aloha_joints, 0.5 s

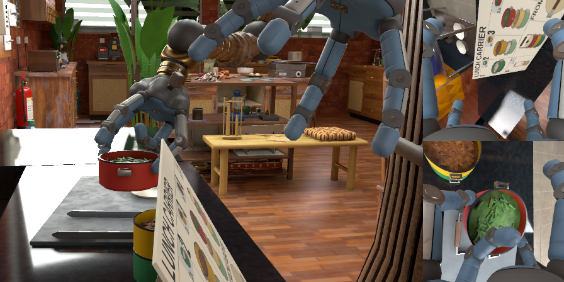R joints 9 32 -73 86 23 -61 99, 620 261 173, 33 46 -82, 83 -55 3, 109, tips 0 -51 178, 109 0 179, -1 77 180, 26 0 113. L joints 106 108 -136 127 14 -30 136, 414 703 354, 54 29 -79, -27 -83 -49, 195, tips 0 110 179, 110 0 179, 0 -110 179, -110 0 179. Torso joints 602. Camera 509 1239 404, -3 -98 -19, -100 3 2
[1.855, 1.886, -2.370, 2.211, 0.244, -0.529, 2.381, 1.00, 0.000, 0.110, 0.179, 0.110, 0.000, 0.179, 0.000, -0.110, 0.179, -0.110, 0.000, 0.179, 0.151, 0.553, -1.279, 1.501, 0.406, -1.065, 1.735, 0.56, 0.000, -0.051, 0.178, 0.109, 0.000, 0.179, -0.001, 0.077, 0.180, 0.026, 0.000, 0.113, 0.602]

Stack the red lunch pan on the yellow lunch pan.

[1.856, 1.885, -2.370, 2.212, 0.242, -0.530, 2.381, 1.00, 0.000, 0.110, 0.179, 0.110, 0.000, 0.179, 0.000, -0.110, 0.179, -0.110, 0.000, 0.179, -0.101, 0.654, -1.253, 1.381, 0.487, -1.010, 1.742, 0.48, 0.000, -0.034, 0.172, 0.109, 0.000, 0.179, 0.000, 0.054, 0.178, 0.026, 0.000, 0.113, 0.602]
